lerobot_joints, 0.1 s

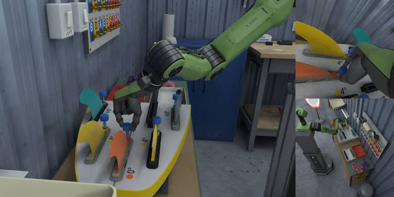R joints 21 40 86 -108 84, 465 -528 157, 0 0 -100, -16 -99 0, 12, tips 15 29 124, 15 66 125, 7 45 65, -10 43 56. Torso joints 778. Base. Camera 1016 -198 485, -84 -41 -36, -44 90 1
{"j1.pos": 20.9, "j2.pos": 40.1, "j3.pos": 85.6, "j4.pos": -107.6, "j5.pos": 84.2, "grip.pos": 12, "thumb_x.pos": 14.8, "thumb_y.pos": 28.9, "thumb_z.pos": 124.1, "index_x.pos": 14.8, "index_y.pos": 66.3, "index_z.pos": 125.3, "middle_x.pos": 6.9, "middle_y.pos": 44.6, "middle_z.pos": 64.6, "ring_x.pos": -10.0, "ring_y.pos": 42.5, "ring_z.pos": 56.3, "t1.pos": 778.0, "forward.pos": 0.0, "left.pos": 0.0, "turn_left.pos": 0.0}

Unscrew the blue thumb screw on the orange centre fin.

{"j1.pos": 20.9, "j2.pos": 40.1, "j3.pos": 85.6, "j4.pos": -107.6, "j5.pos": 84.2, "grip.pos": 19, "thumb_x.pos": 14.8, "thumb_y.pos": 24.4, "thumb_z.pos": 124.1, "index_x.pos": 14.9, "index_y.pos": 70.6, "index_z.pos": 125.3, "middle_x.pos": 6.9, "middle_y.pos": 44.6, "middle_z.pos": 66.8, "ring_x.pos": -10.0, "ring_y.pos": 41.6, "ring_z.pos": 57.7, "t1.pos": 778.0, "forward.pos": 0.0, "left.pos": 0.0, "turn_left.pos": 0.0}
